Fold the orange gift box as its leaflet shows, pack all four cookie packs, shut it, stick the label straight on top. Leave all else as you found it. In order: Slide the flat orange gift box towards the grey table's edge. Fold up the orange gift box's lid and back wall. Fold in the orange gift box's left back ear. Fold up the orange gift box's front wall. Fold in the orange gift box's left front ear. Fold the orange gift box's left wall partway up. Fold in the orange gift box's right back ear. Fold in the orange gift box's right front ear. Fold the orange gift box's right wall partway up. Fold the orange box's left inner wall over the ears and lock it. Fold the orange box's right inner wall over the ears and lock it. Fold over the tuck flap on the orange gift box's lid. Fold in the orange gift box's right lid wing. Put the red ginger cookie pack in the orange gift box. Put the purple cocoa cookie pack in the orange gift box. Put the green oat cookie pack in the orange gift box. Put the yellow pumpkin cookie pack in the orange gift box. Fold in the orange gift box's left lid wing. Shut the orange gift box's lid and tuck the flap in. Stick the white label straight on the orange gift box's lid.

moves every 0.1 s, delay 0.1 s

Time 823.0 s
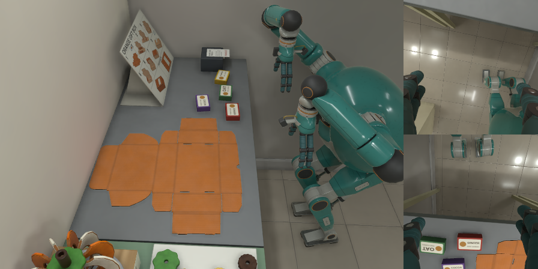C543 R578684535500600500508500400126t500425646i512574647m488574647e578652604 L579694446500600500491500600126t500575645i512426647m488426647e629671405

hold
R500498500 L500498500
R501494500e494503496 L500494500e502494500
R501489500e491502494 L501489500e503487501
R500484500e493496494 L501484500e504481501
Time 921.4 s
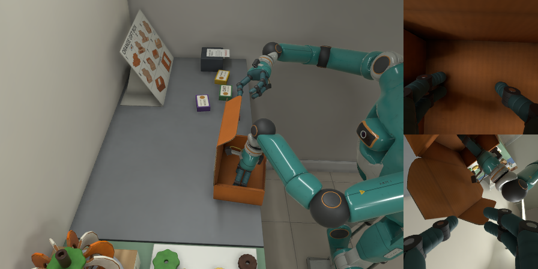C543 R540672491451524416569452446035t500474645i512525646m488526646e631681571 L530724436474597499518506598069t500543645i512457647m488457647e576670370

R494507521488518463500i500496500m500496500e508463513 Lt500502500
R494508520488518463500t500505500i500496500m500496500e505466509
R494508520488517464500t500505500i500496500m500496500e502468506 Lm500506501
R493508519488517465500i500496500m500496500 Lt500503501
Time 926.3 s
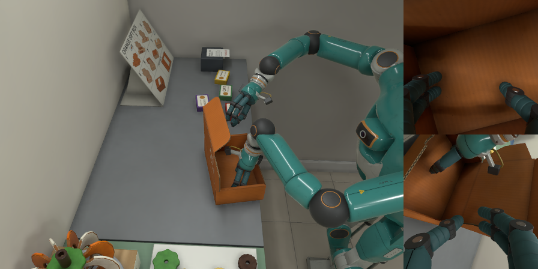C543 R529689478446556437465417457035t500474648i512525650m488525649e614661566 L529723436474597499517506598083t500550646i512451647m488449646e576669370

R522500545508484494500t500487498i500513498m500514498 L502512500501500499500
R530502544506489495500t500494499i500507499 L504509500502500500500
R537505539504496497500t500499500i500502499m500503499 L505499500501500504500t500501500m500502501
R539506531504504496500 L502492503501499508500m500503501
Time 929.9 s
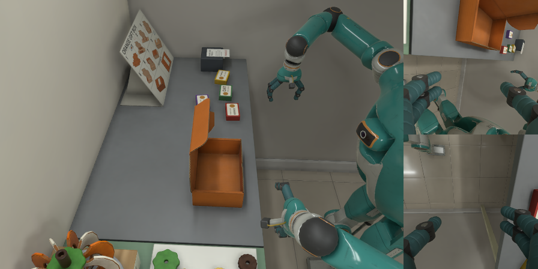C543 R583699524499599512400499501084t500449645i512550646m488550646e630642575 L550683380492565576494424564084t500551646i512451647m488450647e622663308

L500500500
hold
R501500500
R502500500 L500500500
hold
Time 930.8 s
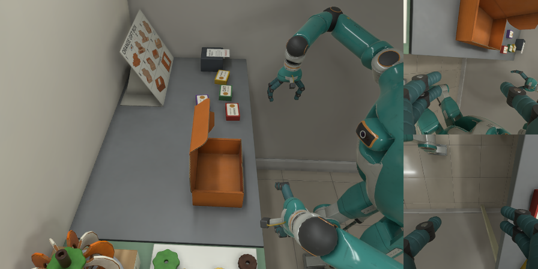C543 R583699524499599512400499501084t500449645i512550646m488550646e630642575 L550683380493565576494424564084t500551646i512451647m488450647e622663309

B518498500
B532497500
B544496501
B554494501
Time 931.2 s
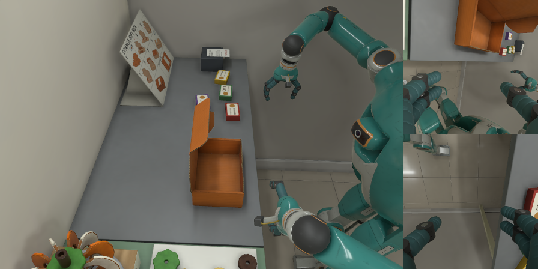C543 R577699525499599512400499501084t500449645i512550646m488550646e623642576 L544683381492565576494424564084t500551646i512451647m488450647e615663310

B560494501
B561494501
B557494501
B549495500
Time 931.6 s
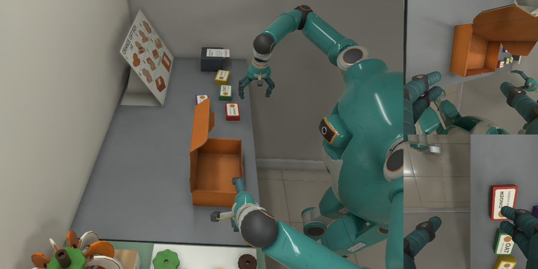C543 R551699529499599512400499501084t500449645i512550646m488550646e598642580 L519683385493565576494424565084t500551646i512451647m488450647e591663313

B539496500
B527497500
B512498500
L503499500
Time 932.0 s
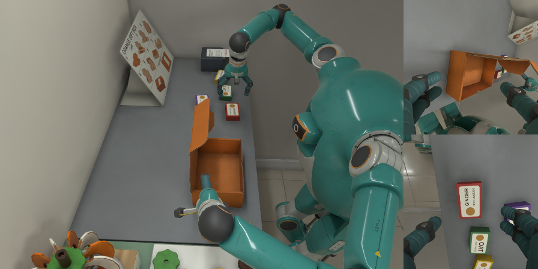C543 R533699532500599512400500501084t500449645i512550646m488550646e580642583 L500683388493565576493424564084t500551646i512451647m488450647e573663316

hold
hold
hold
hold
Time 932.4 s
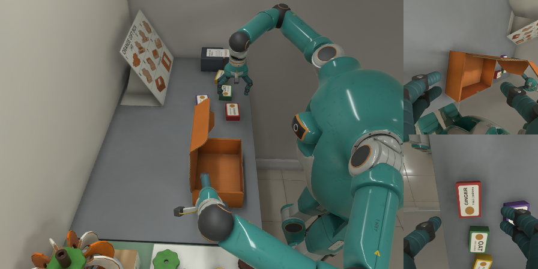C543 R533699532499599512400499501084t500449645i512550646m488550646e580642583 L501683388493565576494424564084t500551646i512451647m488450647e572663317

hold
hold
hold
hold
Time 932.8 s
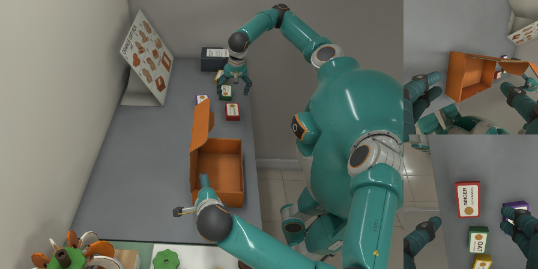C543 R533699532499599512400499501084t500449645i512550646m488550646e580642583 L501683388493565576494424564084t500551646i512451647m488450647e572663317

R500520503t500504500i500497500m500497500
R501539505500501500500t500506500i500494500m500494500
R501545505500501499500
R500541504t500503500i500495500m500495500
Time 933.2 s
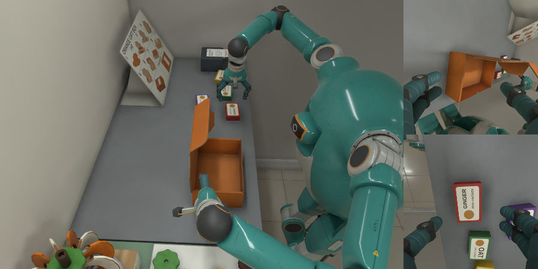C543 R533707533500599512400500501079t500452645i512548646m488548646e580645584 L501683388493565576493424564084t500551646i512451647m488450647e572663317

R500536503
R501531501
R500517500t500498500
Rt500504500i500495500m500495500
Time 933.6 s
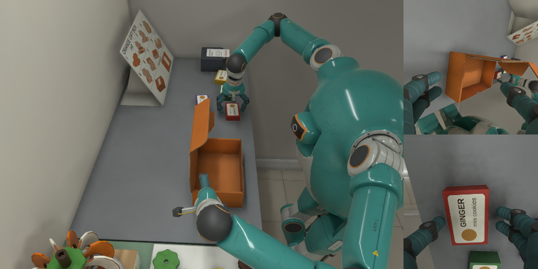C543 R533723534501599512400500502072t500455645i512544646m488544646e580652584 L501683388493565576494424564084t500551646i512451647m488450647e572663317

R500500500t500501500i500499500m500499500
Rt500505500i500496500m500496500
Ri500496500m500496500 Lt500496500i500503500m500504500
Rt500512500i500488500m500488500 Lt500495500i500504500m500505500
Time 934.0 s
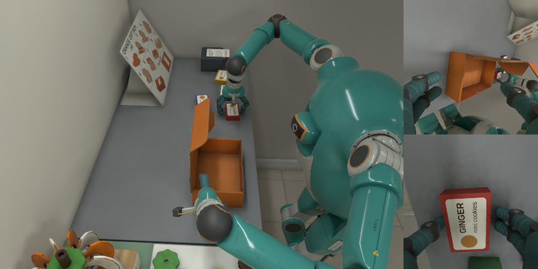C543 R533725534500599512400500501068t500456645i512541646m488541646e580653584 L501683388493565576494424564084t500551646i512451647m488450647e572663317

Rt500508500i500494500m500494500 Lm500505500
Rt500504500i500497500m500497500 Lt500497500i500504500m500505500
Rt500507498i500496499m500496499 Lt500498500i500504500m500505500
Rt500511498i500492499m500492499 Li500504500m500505500
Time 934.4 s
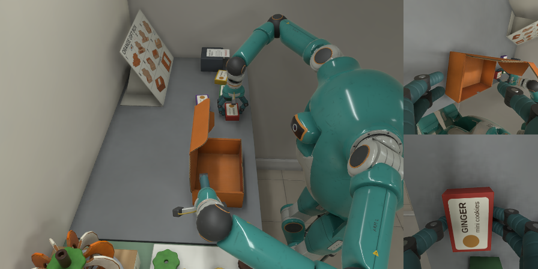C543 R533725534500599512400500501055t500463646i512535647m488535646e580653584 L501683388493565576494424564075t500547646i512454647m488455647e572663317

Lt500498500i500505500m500505500
Rt500511499i500490499m500490499 Lt500497500i500505500m500505500
Rt500511498 Lt500495500i500505500m500505500
Lt500495500i500505500m500505500
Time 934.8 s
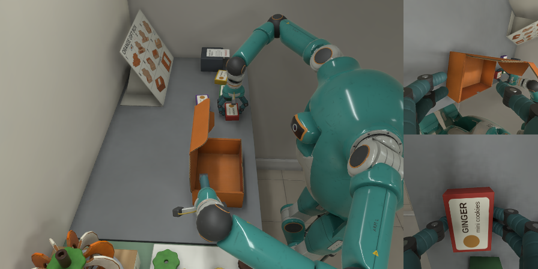C543 R533725534500599512400500501052t500465645i512534646m488534646e580653584 L501683388493565576494424564068t500545646i512459647m488461647e572663317

Lt500495500i500505500m500505500
Lt500495500i500505500m500505500
Lt500495500i500505500m500505500
Lt500495500i500505500m500505500
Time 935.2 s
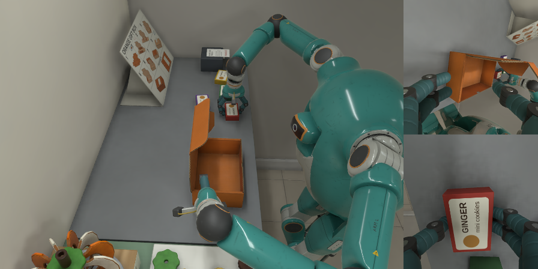C543 R533725534500599512400500501052t500465645i512533647m488533647e580653584 L501683388493565576494424564056t500539646i512465647m488466647e572663317

Lt500495500i500506500m500505500
Lt500495500i500506500m500505500
Lt500495500i500506500m500505500
Lt500495500i500506500m500505500
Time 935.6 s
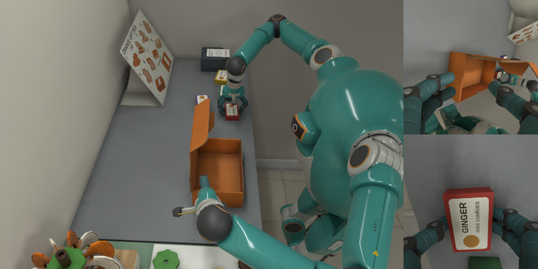C543 R533725534500599512400500501052t500465645i512533647m488533647e580653584 L501683388493565576494424564045t500533646i512470647m488472647e572663317

Lt500495500i500506500m500505500
Lt500495500i500506500m500505500
Lt500495500i500506500m500505500
Lt500495500i500506500m500505500
